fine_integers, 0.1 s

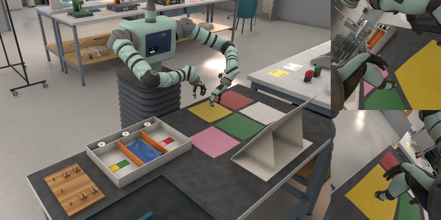R 291 136 98, 0 1 -100, 1 100 1, 44, tips 13 11 104, 18 67 105, 3 68 106. L 424 134 99, 0 -3 -100, 1 100 -3, 43, tips 13 -11 105, 18 -67 106, 3 -68 105. Base. Camera 1305 -984 856, -66 56 -50, 65 76 0
29073,13570,9796,105,31405,228,4434,1256,1068,10428,1792,6743,10544,321,6782,10558,42379,13429,9867,80,31406,-479,4348,1254,-1136,10479,1776,-6733,10554,314,-6755,10502,0,0,0

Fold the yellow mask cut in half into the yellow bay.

28513,15786,8587,113,31378,292,4461,1262,1055,10428,1789,6764,10545,324,6789,10554,41805,15635,8617,94,31420,-299,4382,1264,-1110,10479,1773,-6750,10555,317,-6763,10498,0,2,2
